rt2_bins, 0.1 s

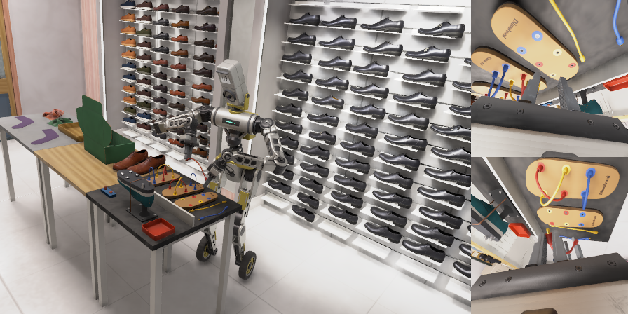R 420 -98 221, 48 23 -85, -86 32 -40, 12. L 467 60 117, 26 -42 -87, 95 28 15, 33. Base. Camera 1949 913 944, -85 -39 -36, -45 89 10

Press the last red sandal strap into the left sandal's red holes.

0 128 128 113 130 128 122 255 127 130 128 128 128 128 179 128 128 128
